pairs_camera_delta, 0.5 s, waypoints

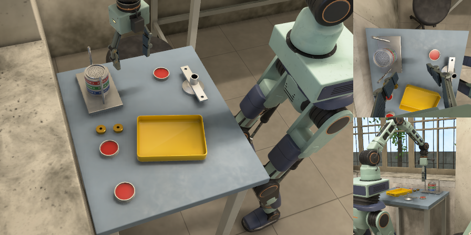R -135 -182 1143, -5 63 78, 80 -45 41, 92. Base. Camera 929, 5 -63 -78

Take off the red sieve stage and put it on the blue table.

position x=-105 y=+9 z=-5 rotation rx=-0.1 ry=-0.4 rz=+0.3 | base forward=+0 left=+0 turn_left=+0.0
